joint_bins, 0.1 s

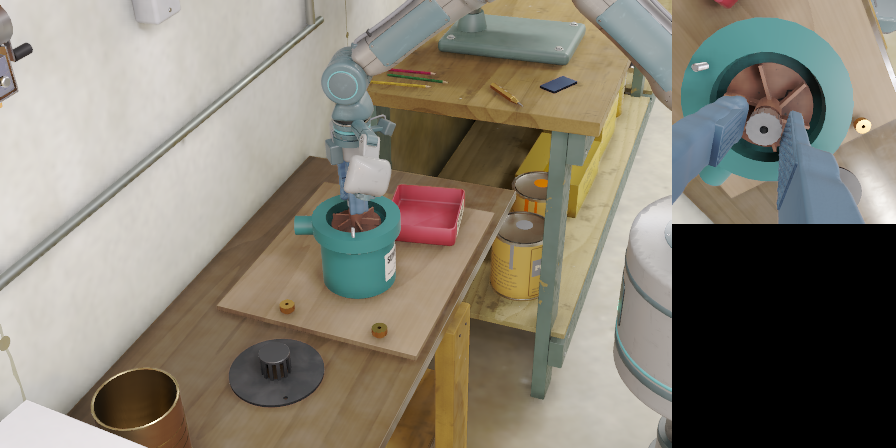R joints -16 39 90 0 51 -32, 612 161 183, -1 -1 -100, -74 67 0, 31. Torso joints 204. Base. Camera -58 1294 1017, 45 -70 -55, -86 -50 -6

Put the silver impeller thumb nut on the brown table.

128 130 125 128 129 173 87 128 128 128 128
